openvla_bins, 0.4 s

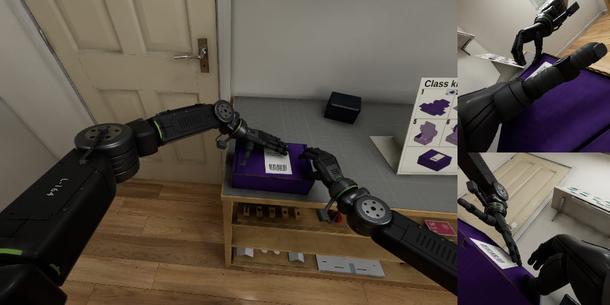R 217 31 579, -29 -8 95, -18 -97 -14, 18, tips 13 26 103, 18 57 105, 4 56 105, -10 57 102, -23 59 92. L 103 16 657, 22 69 69, -97 7 23, 81, tips 103 -2 27, 23 -121 81, -1 -129 86, -14 -121 82, -33 -104 70. Base. Head 6 46. Camera 530, 0 -69 -72

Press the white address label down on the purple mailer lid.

128 128 128 128 128 128 144 128 130 128 128 128 128 128 128 128 128 128 128 128 128 128 124 153 105 128 128 128 255 128 128 128 128 128 128 138 127 126 128 128 128 128 128 128 128 128 128 128 128
